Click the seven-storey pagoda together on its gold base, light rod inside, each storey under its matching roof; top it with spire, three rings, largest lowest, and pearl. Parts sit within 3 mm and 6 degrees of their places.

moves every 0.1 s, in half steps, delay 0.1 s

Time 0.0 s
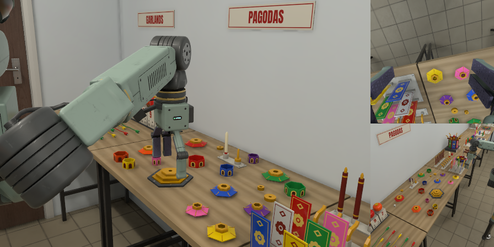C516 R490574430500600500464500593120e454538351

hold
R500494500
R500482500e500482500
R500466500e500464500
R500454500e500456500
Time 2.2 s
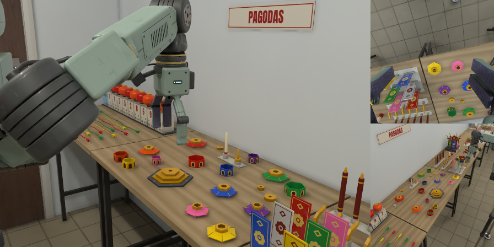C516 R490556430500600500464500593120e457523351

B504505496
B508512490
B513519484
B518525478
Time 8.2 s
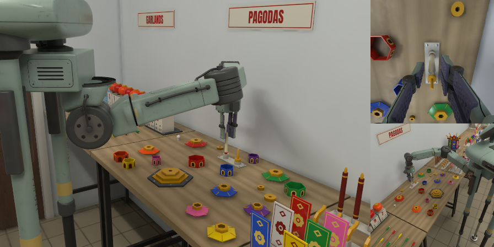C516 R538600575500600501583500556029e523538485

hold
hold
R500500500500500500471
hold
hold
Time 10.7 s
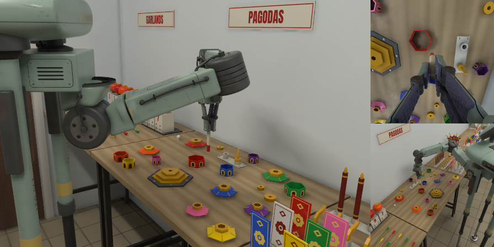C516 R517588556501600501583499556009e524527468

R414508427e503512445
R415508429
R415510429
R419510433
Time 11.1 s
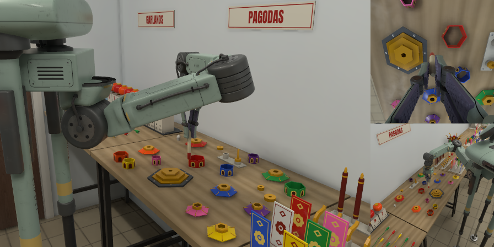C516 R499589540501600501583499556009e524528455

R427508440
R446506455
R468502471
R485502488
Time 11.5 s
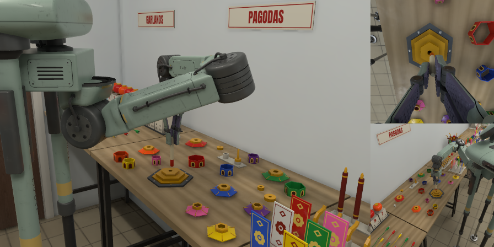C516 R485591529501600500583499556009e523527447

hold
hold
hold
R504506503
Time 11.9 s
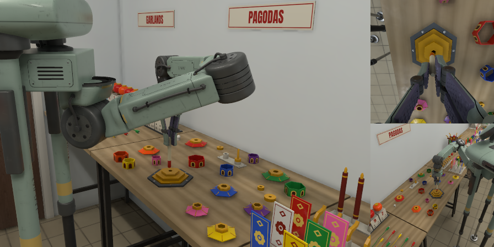C516 R484591528500600500583500556009e523527446

R507512505
R506516504
R501518502
R500522500
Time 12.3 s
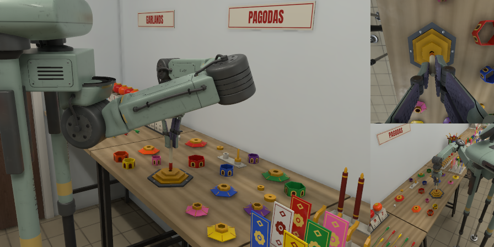C516 R485594529500600500583500556009e523528446

R500524500
R500522500
R500516500
R500510500
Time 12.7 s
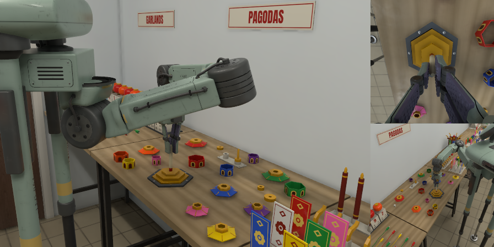C516 R485599529500600500583500556009e524530447

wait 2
R500500500
R500500500500500500512
hold
R500498500
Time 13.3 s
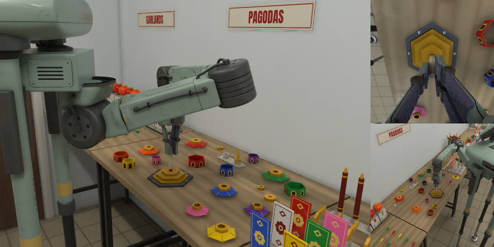C516 R485599529500600500583500556011e524530447

hold
R500498500
R500488500
R500474500500500500540
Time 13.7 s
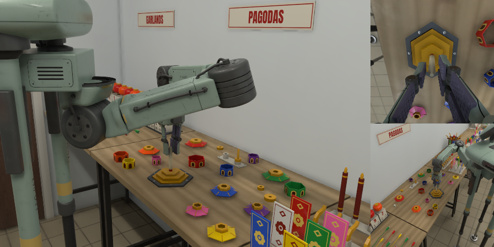C516 R485599529500600500583500556021e524530447

R501458502500500500540
R506448508500502500540
R522464527500510500540
R538490548500520500538
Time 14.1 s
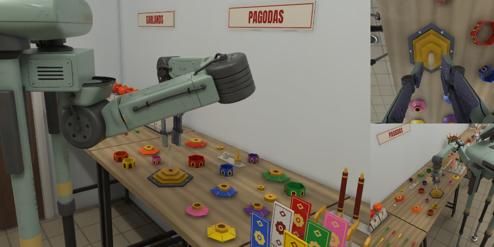C516 R486590529500600500583500555035e523526447

R550518564500526500500
R557542572500530500500
R556556570500532500500
R552560568502532499500
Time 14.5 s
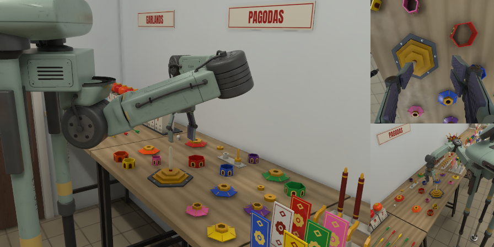C516 R496593542500600500592500539070e524527457

R549556562501530497500
R543550554501526497500
R531536540502518499500
R519522524502510499500
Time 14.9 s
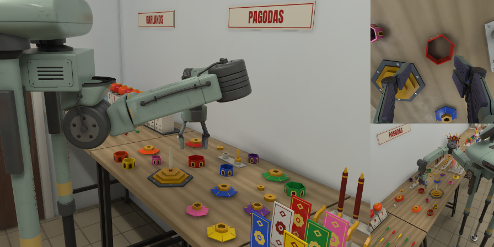C516 R506605556500600499598500517073e525532469

R508512512502506499500
hold
hold
hold
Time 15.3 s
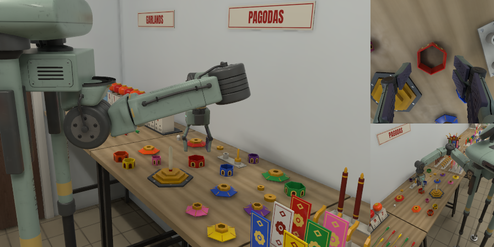C516 R509608560500600500599500512073e525534472

R500512500500502500500
R500526500500504500500
R498542501500506500500
R496550500
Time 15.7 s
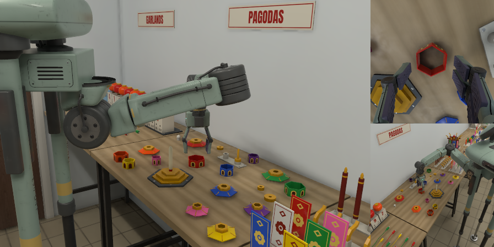C516 R509612560500600500599500510073e526537472

R497540499
R500524500
hold
R500504500
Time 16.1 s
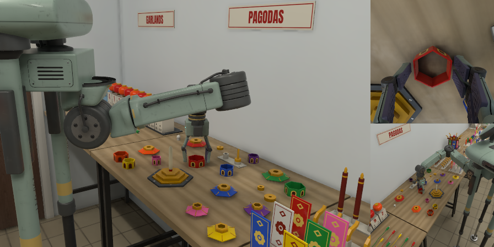C516 R508620560500600500600500509073e526540473

R500500500500502500460
R500500500500502500460
R500500500500500500460
R500500500500500500460
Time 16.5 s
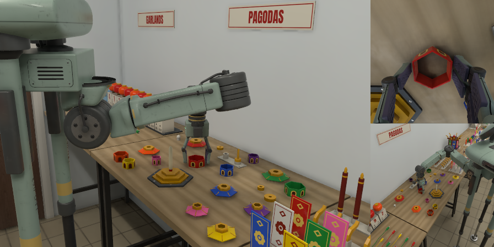C516 R508620560500600500600500508070e526540473

R500500500500500500460
R500500500500500500490
R500500500500500500490
R500500500500500500490
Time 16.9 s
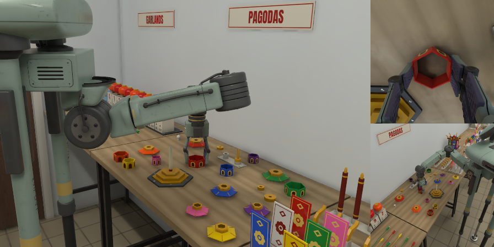C516 R508620560500600500600500508059e526540473

hold
hold
R500488500
R499474498
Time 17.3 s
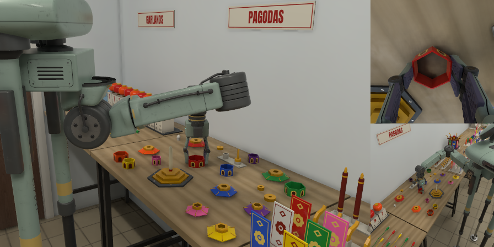C516 R508620560500600500600500508059e526539473

R496452493500496500500
R491434487500492500500
R476428470500484500500
R461430450500476500500
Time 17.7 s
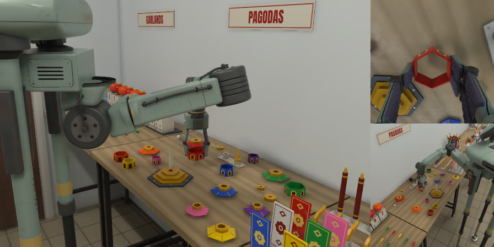C516 R508610558500600500599500511059e526535470

R454432440500472500500
R452436437498470501500e492476448
R450442436496468502500e498500452
R448446432498468501500e503522453
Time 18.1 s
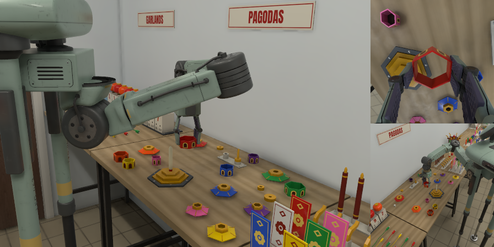C516 R498595546501600501595499531059e524527459

R449464434498470501500
R454482440498474501500
R467496456498482501500
R479502472498488501500
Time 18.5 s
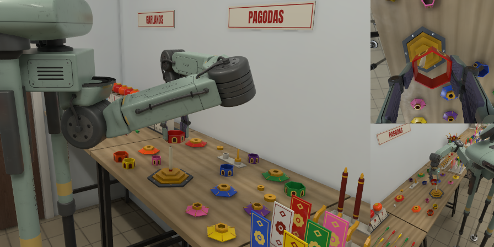C516 R488586532501600501586498551059e524529449

R489504488
hold
hold
hold
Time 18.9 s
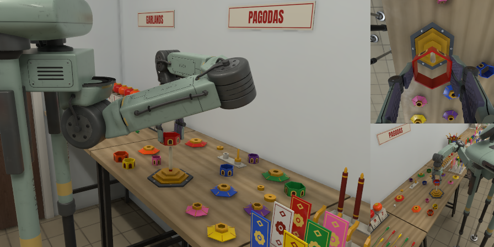C516 R485587528501600500583499556059e524530446

R501512502
R504526503501500502500
R504548503
R500564500
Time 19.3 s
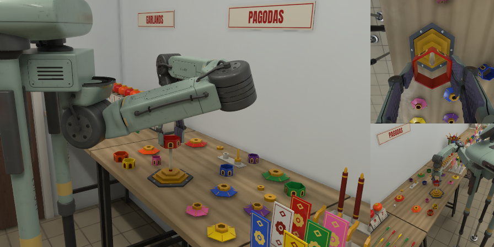C516 R486593528500600500583500556059e525533447

R498572501500500500500
R500574500
R500564500
R500546500
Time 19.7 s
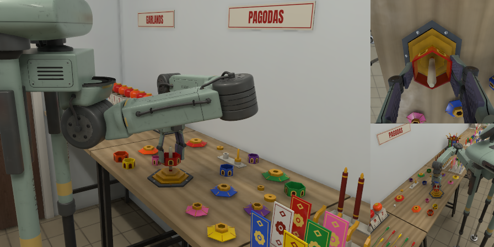C516 R485608529500600500583500556059e526539448

R499534498500500500500
R500526500
R500522500
R500522500
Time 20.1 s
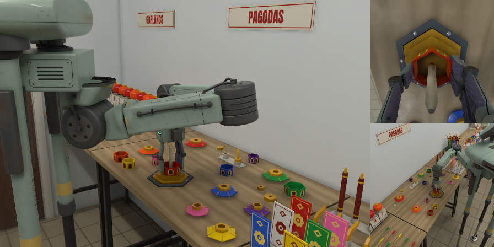C516 R485615528500600500583500556059e527542449

R500524500
R500530500
hold
hold
R500520500
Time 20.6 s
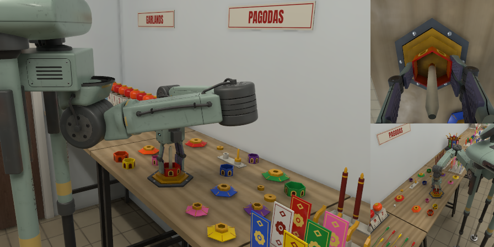C516 R485615528500600500583500556059e527542449

R500510500
R500504500
R500500500500500500512
hold
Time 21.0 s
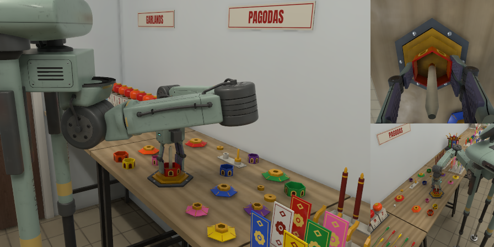C516 R485615528500600500583500556060e527542449

hold
hold
R500498500
R500488500
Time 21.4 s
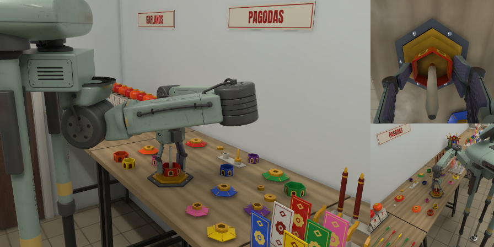C516 R485615528500600500583500556071e527542449

R500472500
R500448500
R500428500
R500420500
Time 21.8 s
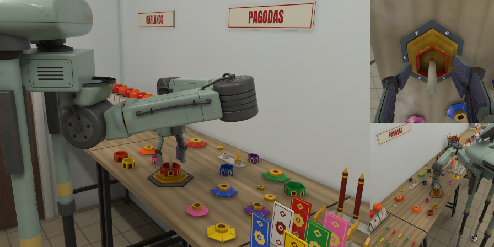C516 R485606528500600500583500556071e526539448

R502418504499500503492e492472497
R504438512e496482506
R508464525500498500500
R515488553
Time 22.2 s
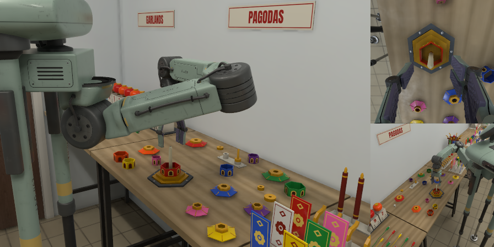C516 R486590531499600500583500556063e525532449

R523508576500498500500
R526518592500496500500
R528522596500496500500
R528522596500496500500
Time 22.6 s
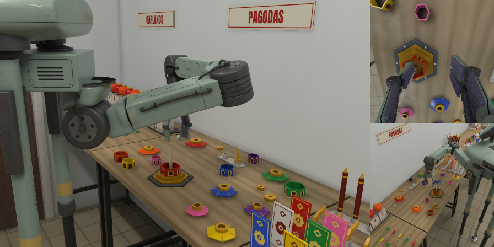C516 R491592547499600500582501558063e526532461

R530522599502496499500
R530522599
R530524599502496499500
R530524599
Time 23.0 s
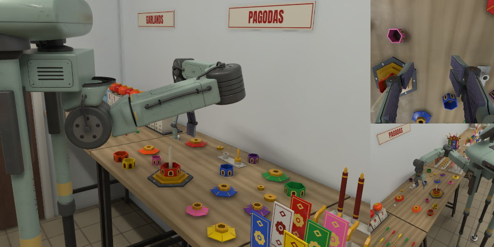C516 R497598571499600499580502560063e523537485

R530522599502496499500
R530522599
R529524597503496496500
R528524600503496496500
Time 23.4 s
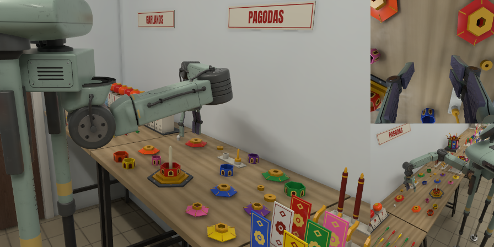C516 R503602593499600499578501562063e516542504

R529522597502496499500
R528520591502496499500
R524520580
R518514558
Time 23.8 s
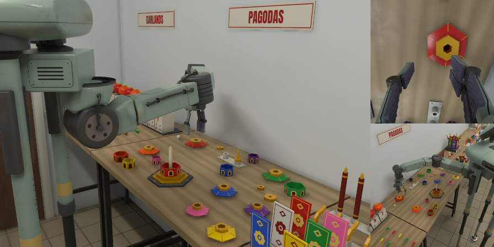C516 R508606610499600499577502564063e507546519

R510508533504498498500
R505504515
hold
hold
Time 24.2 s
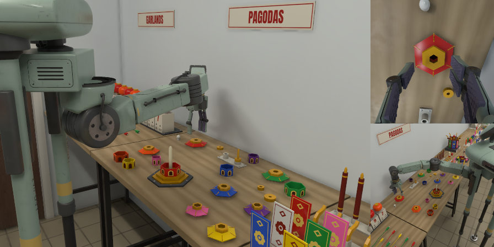C516 R510608617499600500576501565063e499549527

hold
R501512502499500498500
R502524504
R500536504
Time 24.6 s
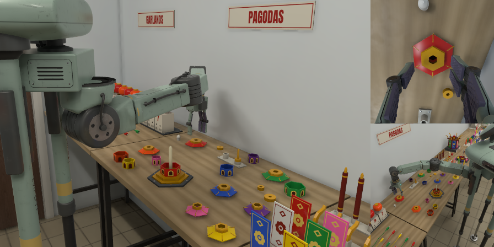C516 R510610617500600500576500565063e499549527

R501542502500502500500
R501536502
R501522502
R498510501
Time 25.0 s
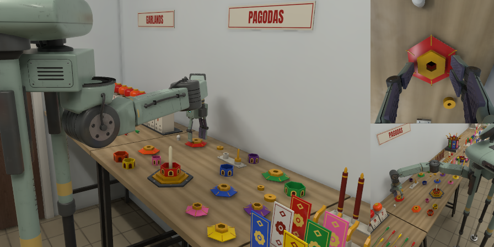C516 R511617618500600500577500564063e498553528

hold
hold
R500500500500500500460
R500500500500500500460
R500500500500500500460
